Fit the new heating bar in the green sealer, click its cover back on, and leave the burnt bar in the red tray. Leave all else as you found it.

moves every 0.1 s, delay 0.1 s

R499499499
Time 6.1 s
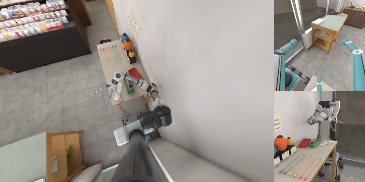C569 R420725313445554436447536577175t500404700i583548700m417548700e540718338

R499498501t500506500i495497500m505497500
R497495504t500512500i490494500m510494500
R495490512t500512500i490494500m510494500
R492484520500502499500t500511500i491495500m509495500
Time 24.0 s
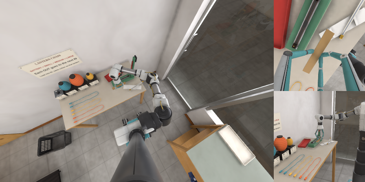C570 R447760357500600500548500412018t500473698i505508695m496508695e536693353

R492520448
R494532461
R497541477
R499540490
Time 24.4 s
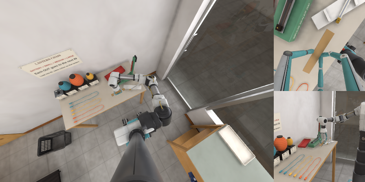C569 R446768343500600500548500413018t500473698i505508695m496508695e534698351

R500534497
R500524498
R499515499
R499510499
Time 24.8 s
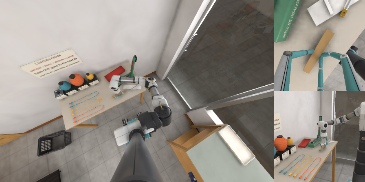C569 R446780342500600500548500412018t500473698i505508695m496508695e534704348

R499506499
R499503499
R500501499
hold
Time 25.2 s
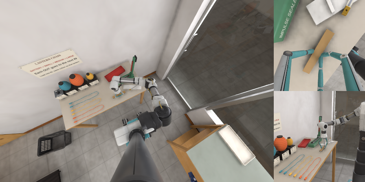C569 R445782342500600500548500413018t500473698i505508695m496508695e534705347

Rt500547480i489467487m510467488
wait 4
R499500499
hold
hold
Rt500525492i492486495m507485495
Rt500499500i499500500m500500501
Ri501500500m499500500
Rt500499500i502500500m498500500
Rt500499500i502500500m498500500
Rt500498500i503500500m498500500
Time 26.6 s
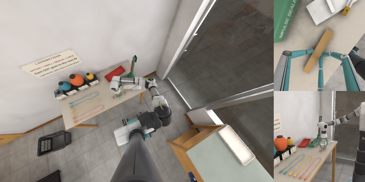C569 R445782342500600500548500412023t500471698i506510696m494510696e534705347

Rt500492501i515505502m485505502
Rt500491501i519506503m480506503
Rt500495501
Ri507502502
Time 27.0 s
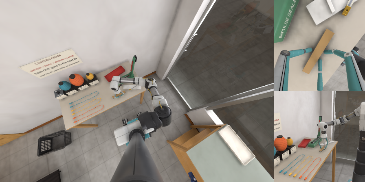C569 R445783342500600500548500413048t500462699i522515698m478515698e534705347

R500499499i503500501m497500501
R500498499
R500496499t500505500
R500494499i501500500
R500487499t500505500
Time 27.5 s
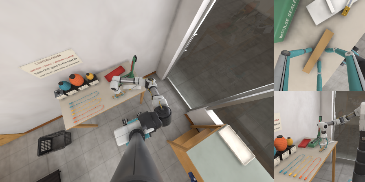C569 R446782342500600500548500413052t500466699i527516699m473516699e534705347

R499479498t500509498i488493497m513493497
R499468499t500501500i501500500m500501500
R500458501i503502501m497502501
R501454511
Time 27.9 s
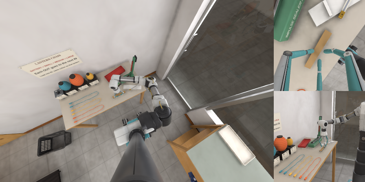C569 R446774342500600500548500412043t500471699i523513699m477514699e534702349

R503457526
R506469542m499500500
R507483553
R508494558
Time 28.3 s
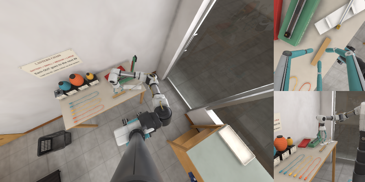C569 R447760353500600500548500412050t500468699i527516700m473516700e535695353

R508498560
R508499559
R508499558
R507499552
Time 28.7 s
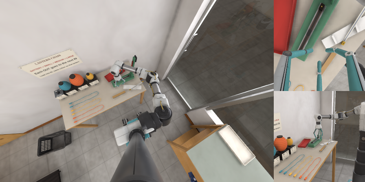C570 R449760375500600499548499413050t500468699i527516700m472516700e536690355

R506501544
R504502533
R502504521
R501503510
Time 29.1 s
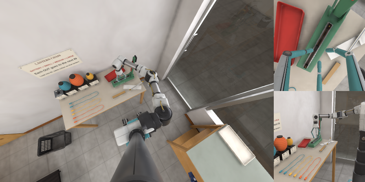C570 R451761391500600499548499412050t500468699i527516700m472516700e533686355

hold
hold
hold
hold
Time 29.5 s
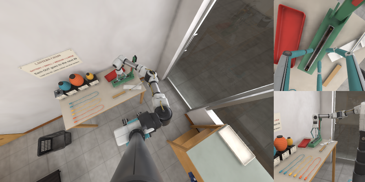C570 R451761393500600500548500413050t500468699i527516700m472516700e533686356

R499501499t500505500i495497500m505497500
R498503499501500500500t500511500i490494500m510494500
R498504499t500512500i489494500m511494500
R499505498t500504499i495497498m505497498
R500505498t500517494i478487491m522487491
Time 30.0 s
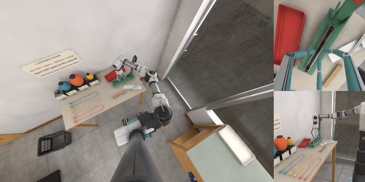C570 R451762393500600500548500413030t500479699i518511700m481511700e532687355

R500506499t500501500i499499500m501499500
R500505499t500513497i485491495m515491495
R500505499t500494503i509505504m492505504
R500504498t500496502i507504503m494504503
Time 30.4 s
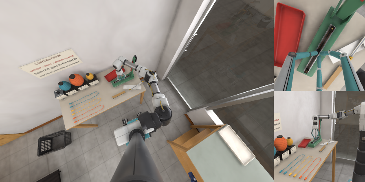C570 R451765393500600500548500413008t500487697i508504696m492504696e532688355

R500503499
R499503499
R499503499
R499504498
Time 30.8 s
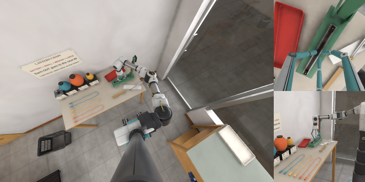C570 R451767393500600500548500413020t500484699i514508699m486508699e532688355

R500503498
R500503498
R500502499
hold
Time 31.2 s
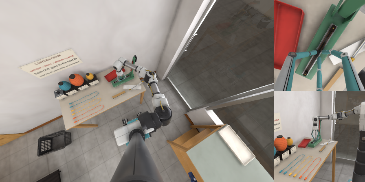C570 R451768393500600500548500413020t500484699i515508699m486508699e532689354

hold
Rt500499500i498499500m502499500
Ri496498500m504498500
hold
Ri496498500m504498500
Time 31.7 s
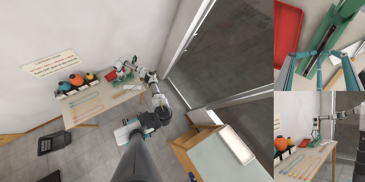C570 R451769393500600500548500413017t500483699i512507699m488507699e532689355

Ri496498500m504498500
Rm503498500
Ri496498500m503498500
Rm503498500
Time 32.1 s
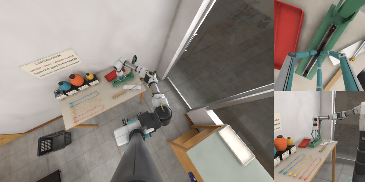C570 R451769393500600500548500413011t500483699i508505699m492505699e532689355

Ri496498500m503498500
Rm503498500
Ri496498500m504498500
Rt500507498i492495496m508495496
hold
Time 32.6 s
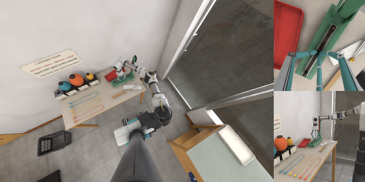C569 R451768393500600500548500413007t500482699i505503700m495503700e532689355

R499498499t500507498i491495496m509495496
R499496499t500506499i490494496m510494496
R499494498t500507498i488493495m512493495
R499493498t500508497i487493494m513493494
R500492499t500509497i486492494m514492494
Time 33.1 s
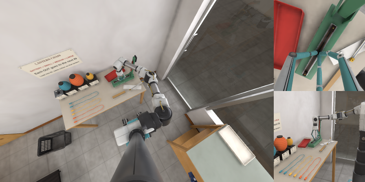C570 R451768393500600500548500413003t500486699i504502699m496502699e532689354

R500491499t500511497i484491493m515491493
R500490499t500512496i483490492m517490492
R499489498i482490491m518490491
R499487498t500514495i481489490m519489490
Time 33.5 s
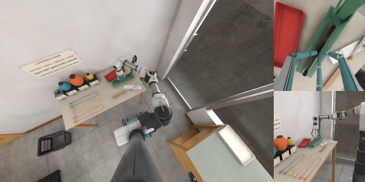C570 R451765393500600500548500413003t500486698i504502699m496502699e532688355

R499486499t500515495i479488490m521488490
R497484502t500516494i478487489m522487489
R492483506501499501500t500517494i477487488m523487488
R483485514504497503500t500518493i476486487m524486487
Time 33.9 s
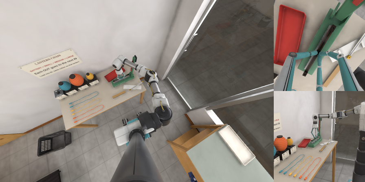C570 R451760393500600500548500413002t500486698i504502699m496502699e531685356

R475489521507496504500t500519492i475485486m525485486
R469494528510494506500t500520492i473484485m527484485
R464496533512493508500t500521491i472484484m528484484
R462499535514492509500t500522491i471483483m529483483
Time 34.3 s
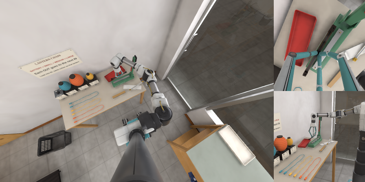C570 R441757402494599509553511416002t500486698i504503699m496503699e525682355

R463503535514492509500t500523491i470482482m530482482
R467513530513493508500t500524491i469481482m531481482
R473524524511494507500t500525490i468480480m532480480
R483530514507496505500t500526489i466480479m534480479
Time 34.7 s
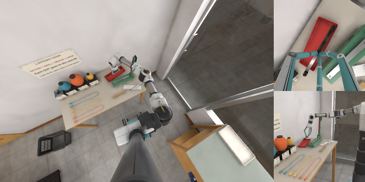C570 R429758414483596521558527423002t500487698i503503699m497503699e518682354

R492530507t500527489i465479478m535479478
R497522501502499501500t500528488i464478477m536478477
R499515499i463477476m537477476
R499507498t500530487i462477475m538477475
